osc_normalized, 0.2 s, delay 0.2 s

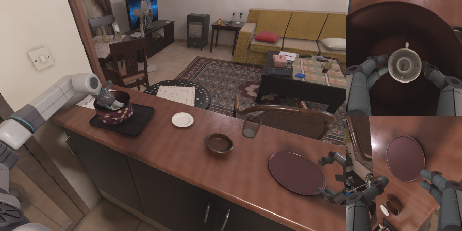R 531 -210 1056, 55 18 -81, -77 -25 -58, 61, tips 0 -39 146, 12 39 147, -12 39 147. L 604 634 981, 50 4 -86, 7 -100 0, 58, tips 0 38 145, 12 -37 146, -12 -37 146. Camera 102 41 1513, 68 36 -64, 45 -89 -2

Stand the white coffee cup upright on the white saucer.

[0.000, 0.000, 0.000, 0.000, 0.000, 0.000, 0.04, 0.000, 0.000, 0.000, 0.000, 0.000, 0.000, 0.000, 0.000, 0.000, 0.000, 0.000, 0.000, 0.000, 0.000, 0.000, 0.45, 0.000, -0.013, 0.000, 0.000, 0.008, 0.001, 0.000, 0.014, 0.000]
